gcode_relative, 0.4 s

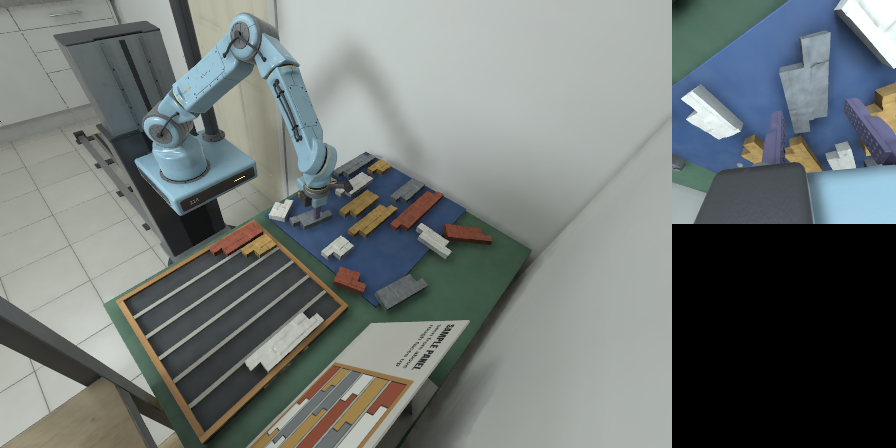R 579 141 64, 0 0 -100, -97 25 0, 60. Camera 1012 -289 700, -43 52 -74, 72 69 7

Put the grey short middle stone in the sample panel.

G91 G1 X0.9 Y1.9 Z-4.2 A-0.4 B0.1 C0.2 S60.2
